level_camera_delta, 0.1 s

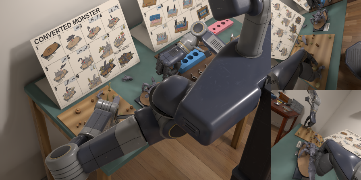R 134 1278 1249, -26 94 -22, -81 -34 -48, 0, tips 21 44 81, 17 48 125, 6 43 74, -10 40 67, -23 38 60. L -59 1300 965, 0 97 -24, -3 -24 -97, 9, tips 15 -29 124, 15 -64 126, 7 -43 74, -10 -40 66, -22 -39 59. Base. Camera 1345, 1 73 68, 100 -1 0

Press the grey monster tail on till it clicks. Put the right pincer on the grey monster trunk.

R499508499500500500500t500500500i500501500m500500500r500500500l500500500 L502508498500500500491t501487496i502514495m500500499r500500499l501500499 B500500500
